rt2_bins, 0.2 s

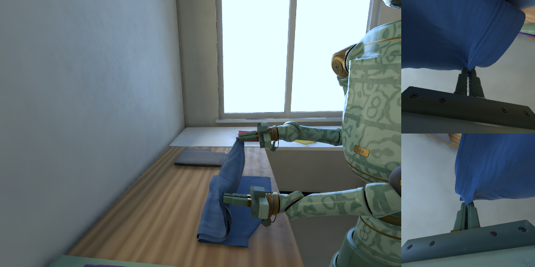R 434 -346 1006, 96 -23 -13, 12 82 -56, 3. L 566 -10 908, 97 -22 8, 22 98 1, 6. Base. Camera 676 620 1298, -5 -96 -26, -100 7 -5

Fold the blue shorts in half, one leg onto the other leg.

0 124 129 125 124 126 129 255 126 128 127 127 124 127 245 128 128 128
